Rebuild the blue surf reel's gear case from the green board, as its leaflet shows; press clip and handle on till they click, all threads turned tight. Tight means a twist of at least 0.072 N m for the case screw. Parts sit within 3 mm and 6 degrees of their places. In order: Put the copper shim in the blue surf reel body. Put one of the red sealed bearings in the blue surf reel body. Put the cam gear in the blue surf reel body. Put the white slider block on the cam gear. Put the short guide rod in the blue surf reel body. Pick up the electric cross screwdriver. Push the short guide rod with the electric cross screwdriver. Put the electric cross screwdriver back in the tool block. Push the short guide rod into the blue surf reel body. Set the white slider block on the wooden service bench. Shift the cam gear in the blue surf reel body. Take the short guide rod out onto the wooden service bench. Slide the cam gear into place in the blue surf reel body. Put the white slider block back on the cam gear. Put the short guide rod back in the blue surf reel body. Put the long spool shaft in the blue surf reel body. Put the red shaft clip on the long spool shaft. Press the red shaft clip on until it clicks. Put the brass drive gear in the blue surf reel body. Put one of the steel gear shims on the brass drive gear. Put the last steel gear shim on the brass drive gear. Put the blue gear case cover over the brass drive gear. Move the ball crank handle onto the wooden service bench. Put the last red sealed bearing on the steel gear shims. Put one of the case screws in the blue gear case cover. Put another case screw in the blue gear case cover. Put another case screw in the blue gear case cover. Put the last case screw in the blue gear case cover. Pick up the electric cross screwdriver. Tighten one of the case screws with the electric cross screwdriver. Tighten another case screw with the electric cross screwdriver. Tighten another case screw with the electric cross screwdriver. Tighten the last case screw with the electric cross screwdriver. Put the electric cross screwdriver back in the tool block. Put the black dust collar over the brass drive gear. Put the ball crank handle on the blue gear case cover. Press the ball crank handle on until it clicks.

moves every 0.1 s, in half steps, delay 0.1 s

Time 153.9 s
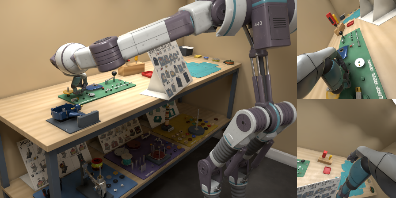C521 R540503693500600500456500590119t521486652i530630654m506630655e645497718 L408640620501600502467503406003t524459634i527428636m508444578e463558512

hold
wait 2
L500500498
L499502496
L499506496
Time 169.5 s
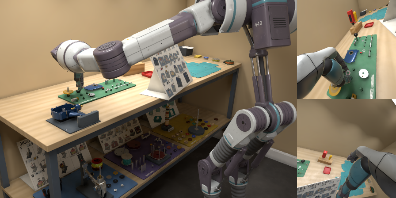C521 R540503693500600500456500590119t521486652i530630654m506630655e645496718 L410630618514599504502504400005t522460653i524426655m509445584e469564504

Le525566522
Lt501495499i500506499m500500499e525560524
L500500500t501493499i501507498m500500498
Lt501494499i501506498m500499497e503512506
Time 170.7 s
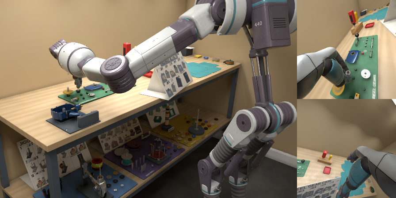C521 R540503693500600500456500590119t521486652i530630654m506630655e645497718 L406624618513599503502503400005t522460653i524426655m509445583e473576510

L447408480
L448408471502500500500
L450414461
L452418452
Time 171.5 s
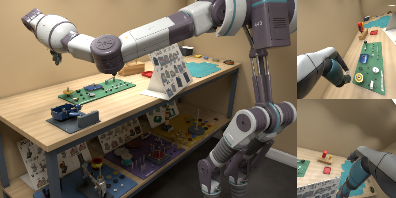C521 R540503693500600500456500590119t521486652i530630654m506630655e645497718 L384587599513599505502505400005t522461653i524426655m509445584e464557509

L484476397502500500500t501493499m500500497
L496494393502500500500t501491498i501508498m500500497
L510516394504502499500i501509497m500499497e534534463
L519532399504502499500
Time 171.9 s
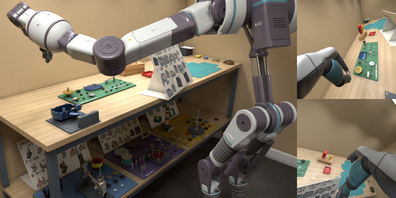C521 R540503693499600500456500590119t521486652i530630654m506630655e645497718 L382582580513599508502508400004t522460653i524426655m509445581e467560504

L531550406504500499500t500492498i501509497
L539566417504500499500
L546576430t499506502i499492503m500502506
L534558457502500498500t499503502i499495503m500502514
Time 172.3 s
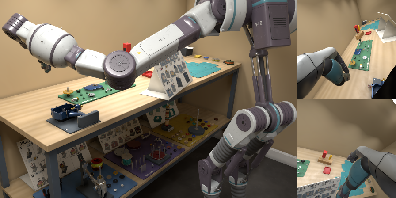C521 R540503693500600500456500590119t521486652i530630654m506630655e645497718 L388591560513598513501513401000t522453651i525435652m509444579e478572497

Lt499500501i499498502
Lt500496500i501504500
L500502502t500495500i501506500
L500502500500500500500t500498501i500501501
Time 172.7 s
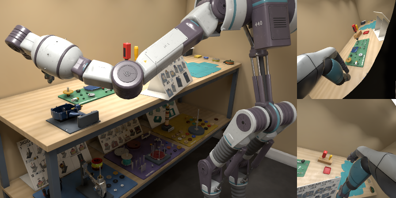C521 R540503693500600500456500590119t521486652i530630654m506630655e645496718 L392598555514598514501514401000t521454653i525432655m509446593e483578494

Lt499513503i498484503
Lt499535504i497461503
Lt501543502i497447499
Lt502540498i498450495
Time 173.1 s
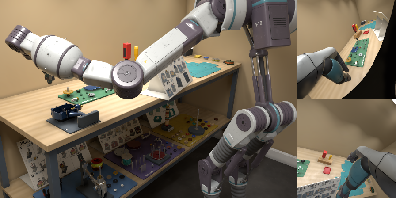C521 R540503693500600500456500590119t521486652i530630654m506630655e645496718 L392598555513598514501514401011t521465656i523420658m509446593e483578494

Lt501528496
Lt500521495
Lt499512497
hold
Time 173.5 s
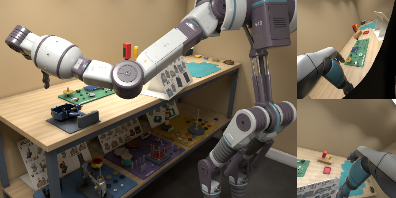C521 R540503693500600500456500590119t521486652i530630654m506630655e645496718 L392599555513598514501514401078t522508654i521373654m509446593e483578494

hold
L494500503500502500500t500495501i500504501
L489500504500504502500t500492501i500507501
L487502507498506502500t500489501i500510501
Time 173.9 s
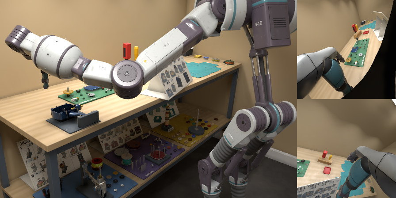C521 R540503693500600500456500590119t521486652i530630654m506630655e645496718 L392599555514598514501514401082t521512652i521374654m509446593e483578494

L487508509496508503500t500489500i500508499
L486512511496510503500t500489500i500506498
L488516510498510502500t500489500i500506499
L492520512499512504500t500490500i500507500
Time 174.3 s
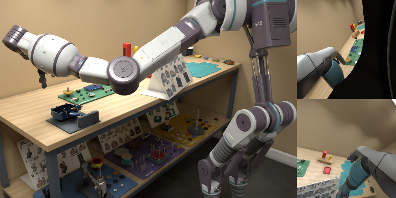C521 R540503693500600500456500590119t521486652i530630654m506630655e645496718 L388600557513599512494512401060t522497653i522388655m509446593e479574497

L494524511497512505500t500490496i500509497
L496526511497512505500t501489489i500510491
L498530511497512505500t502490484i502510486
L498532511497512505500t502492485i503509484
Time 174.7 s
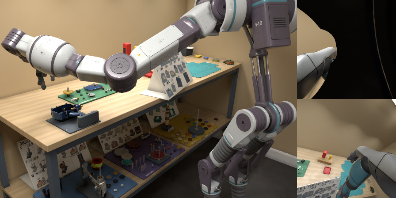C521 R540503693500600500456500590119t521486652i530630654m506630655e645496718 L387605559511599509486511402042t522485649i522399651m509446593e477573499

L500534510499514504500t502494490i503509489
L502536510499514504500t501492495i502510495
L504538509497514505500t500492498i501510499
L506536509497514505500t499491499i500505500
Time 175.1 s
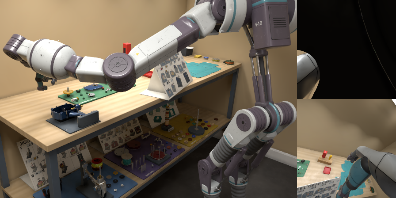C521 R540503693500600500456500590119t521486652i530630654m506630655e645496718 L387612561509599507475509404026t525475634i525411636m509446593e476573501

L508536509499512504500t500494500i501504500
L509538506499512504500t500498500i500502500
L509540506499512504500
L511538506499512504500t500499500
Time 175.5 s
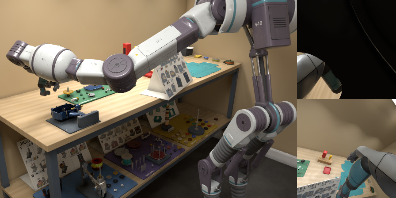C521 R540503693500600500456500590119t521486652i530630654m506630655e645496718 L388621563506600504466506406014t524466634i526418636m509446593e476575503

L513536504499512504500t500501499i500502499
L515536501498512502500t501498499i501504499m500500498
L516536501498510502500t500498500i500501500m500499500
L516534499499508504500t500499500i500501500
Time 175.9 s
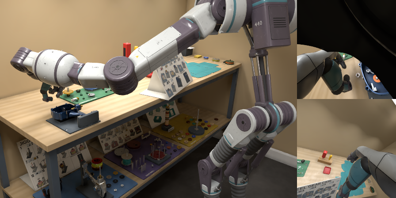C521 R540503693500600500456500590119t521486652i530630654m506630655e645496718 L391629563503600503457504410013t524467633i526420635m509446593e477577503

L516532497499508504500t500499500i500498500m500500501
L514522497
L508512498500504500500
L504506499500502500500
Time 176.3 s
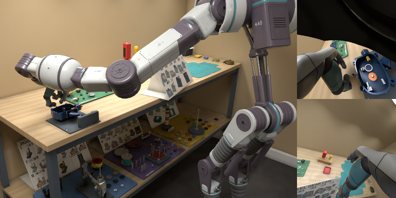C521 R540503693500600500456500590119t521486652i530630654m506630655e645496718 L394635563501600502452503412012t524465633i526420635m509446593e480580502

hold
hold
hold
hold
L505522495
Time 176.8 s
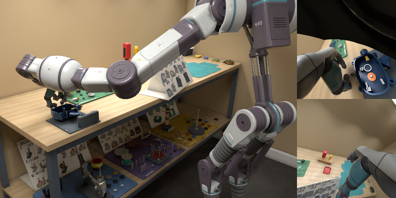C521 R540503693500600500456500590119t521486652i530630654m506630655e645496718 L395636563501600502451503413012t524464633i526419635m509446593e480581502

L509544492
L507546495
L502530498
L500516500
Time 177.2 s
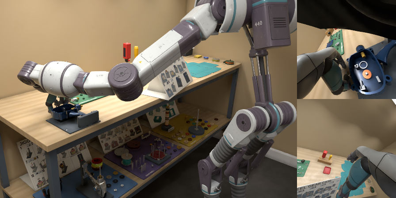C521 R540503693500600500456500590119t521486652i530630654m506630655e645497718 L396644562501600502451503413012t524464633i526419635m509446593e481583503

L500508500
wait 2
Lt500499500i500501500
Lt500495500i500504500
hold
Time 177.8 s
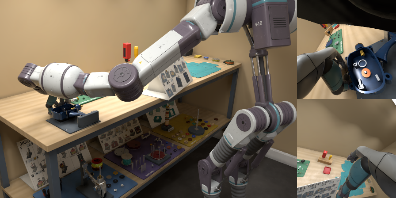C521 R540503693500600500456500590119t521486652i530630654m506630655e645496718 L396645562501600502451503413011t524464633i526420635m509446593e481584503

Li500504500
Li501504500
Lt500499500i501504500
Lt500498500i501504500
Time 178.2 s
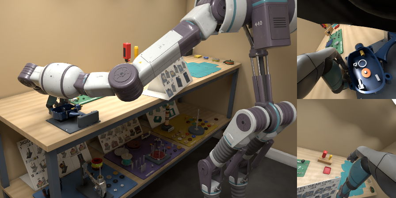C521 R540503693500600500456500590119t521486652i530630654m506630655e645496718 L396645562501600502451503413004t524459633i527425635m509446593e481584503

Lt500497500i500504500
Lt500501500i499500500
Lt500498499i500502499m500500499
Lt500496498i501504498m500501496
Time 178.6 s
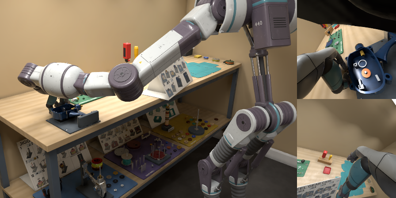C521 R540503693500600500456500590119t521486652i530630654m506630655e645496718 L396645562501600502451503413003t524459633i527427635m509446593e481584503

Lt500495498i501504498
L500500500t500494498i501505498m500500496
L500494500m500500496
L500488500i501506498m500500496
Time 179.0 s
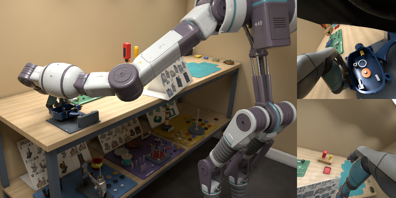C521 R540503693500600500456500590119t521486652i530630654m506630655e645496718 L396645562501600502451503413002t524459633i527427635m509446588e481584503

L500478500t500496498i500504498m500500496
L500472500t500498499i500503499m500500496e496486491
L500466500m500499497e494484489
L500466500m500499499
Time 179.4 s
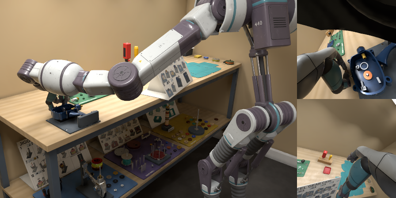C521 R540503693500600500456500590119t521486652i530630654m506630655e645496718 L396640562501600502451502413002t524459633i527427636m509446583e481582502

L500478500
L500490500
L500498500
hold
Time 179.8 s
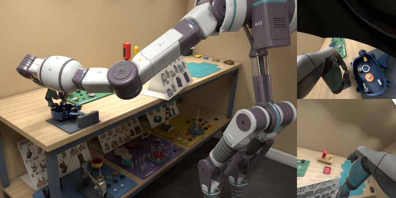C521 R540503693500600500456500590119t521486652i530630654m506630655e645496718 L396636562501600502451502413003t524459633i527427636m509445583e481580500

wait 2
L500494502500498500500
L501488506500494500500
L503486516500492500500
L507486525500492500500
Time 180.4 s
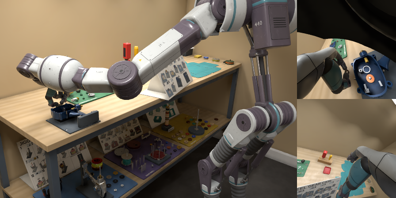C521 R540503693500600500456500590119t521486652i530630654m506630655e645496718 L396635563501600502453502412003t524459633i527427636m509445583e481580500

L509486535500494500500
L508486543500494500500
L510488551502494500500
L513488557502494500500
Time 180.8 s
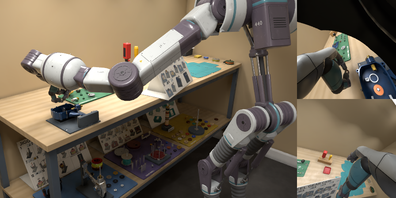C521 R540503693500600500456500590119t521486652i530630654m506630655e645496718 L398631571501600502459502409003t524459633i527427636m509445583e482582502

L514492562
L515494566500496500500
L515494568500496500500
L516496570502496500500m500500501
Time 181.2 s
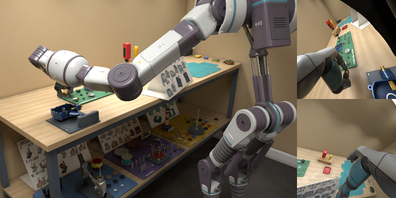C521 R540503693500600500456500590119t521486652i530630654m506630655e645496718 L401630585501600501462502408003t524459633i527427636m509445583e480584506

L516498570502496500500t500497498
L516500570i501504498m500500499
L515502568502498500500t501496498m500500498
L515502566502496500500t501495498i501505497m500499497
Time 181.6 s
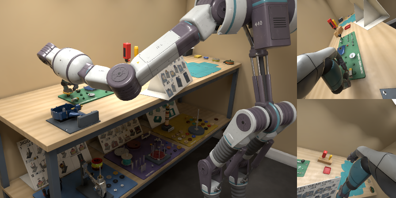C521 R540503693500600500456500590119t521486652i530630654m506630655e645496718 L404629598501600502464502407003t524459633i527427636m509445583e479586511

L514504562m500499497
L513506557502498502500t500495498
L509508549502498502500t500496498i501504498
L508510541t500497499i501503499
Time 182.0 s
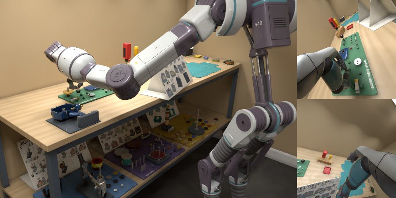C521 R540503693500600500456500590119t521486652i530630654m506630655e645496718 L407630612501600502465502406003t524459633i527427635m509444580e478588517

L506510531500498500500m500501502
L506512521m500501503
L505508513m500501503
L501506504
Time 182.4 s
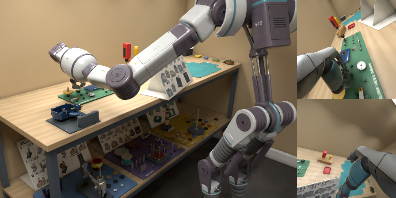C521 R540503693500600500456500590119t521486652i530630654m506630655e645496718 L409633619501600502467502406003t524459633i527427636m509445582e477590522

L500504500
L500502500
hold
hold
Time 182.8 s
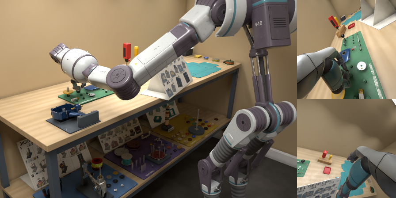C521 R540503693500600500456500590119t521486652i530630654m506630655e645496718 L409633620501600502467502406003t524459633i527427636m509445582e477590522

hold
L500516498
L502530498
L502532498
L500522500500500502500
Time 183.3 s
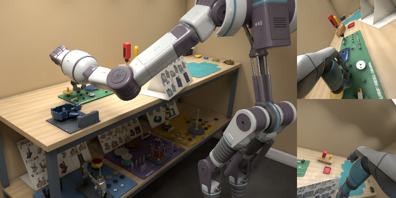C521 R540503693500600500456500590119t521486652i530630654m506630655e645496718 L409637620501600502467503406003t524459633i527427636m509445582e478591522

L500514500
L500510500
L500506500
hold
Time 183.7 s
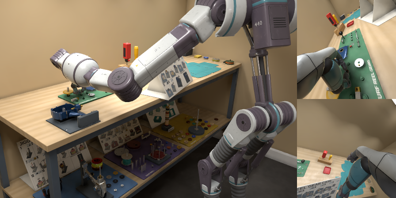C521 R540503693500600500456500590119t521486652i530630654m506630655e645496718 L409640619501600502467503406003t524459633i527427636m509445582e479592522

hold
hold
Lt500498500i500502499m500500501
Lt500499500i500501500
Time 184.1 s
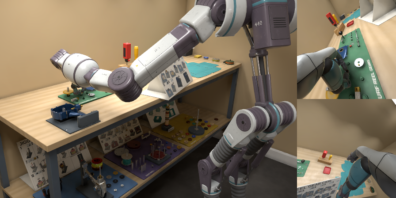C521 R540503693500600500456500590119t521486652i530630654m506630655e645496718 L409641620500600502467502406003t524459633i527427636m509445582e479592522

Lt500501500i500499500m500500499
Lm500500499
Lt500502500i500498500
Lt500504500i499495500m500500504
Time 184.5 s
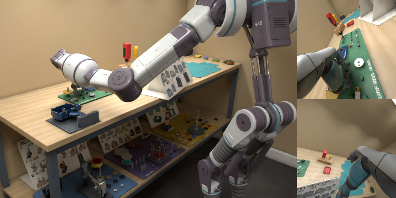C521 R540503693500600500456500590119t521486652i530630654m506630655e645496718 L409641619500600502467502406003t524460634i527426636m509445582e479592522

Lt500504500i499494500m500500507
Lm500500507
Lt500501500m500500506
Lm500500504
